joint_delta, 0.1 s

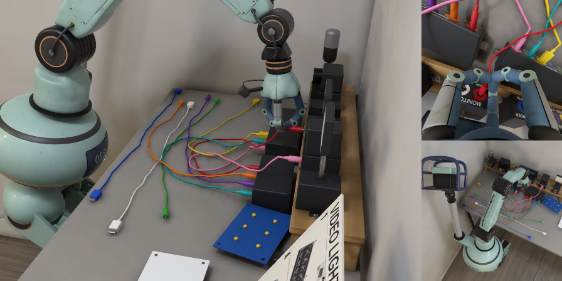R joints 5 24 92 1 44 -90, 544 -53 107, 16 -2 -99, 10 99 0, 0, tips 0 -6 133, 7 3 133, -4 5 132. Torso joints 180. Base. Camera 602 -1222 652, -18 88 -45, 98 22 3

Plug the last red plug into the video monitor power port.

R498512476495522505517t500519483i475487474m521485476 B500500500
